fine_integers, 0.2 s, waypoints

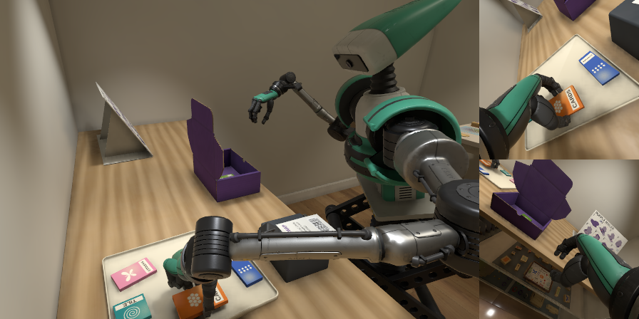R 449 -331 145, 20 21 -96, 73 63 28, 33, tips 15 23 124, 24 71 126, 6 71 125, -9 40 66, -22 39 60. L 468 478 32, 1 0 -100, -61 79 -1, 53, tips 15 -12 124, 24 -80 125, 6 -80 125, -10 -41 57, -21 -41 52. Base. Camera 332 855 475, 15 -91 -39, -99 -17 1
44864,-33091,14509,12520,27471,4138,3264,1458,2299,12386,2382,7071,12567,598,7055,12530,-948,4011,6586,-2152,3916,5954,46812,47797,3176,-10172,29602,-54,5342,1498,-1191,12439,2378,-8033,12521,622,-8035,12511,-1028,-4143,5670,-2148,-4056,5162,0,0,0

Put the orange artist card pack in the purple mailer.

44846,-33128,14506,12519,27468,4145,3221,1472,2257,12388,2393,7081,12565,596,7058,12527,-946,4006,6566,-2118,3900,5956,46575,46334,5839,-10177,29591,-74,3892,1593,-2531,12261,2344,-7507,12473,596,-7281,12332,-1015,-4335,5578,-2104,-4059,5146,-19,1,0
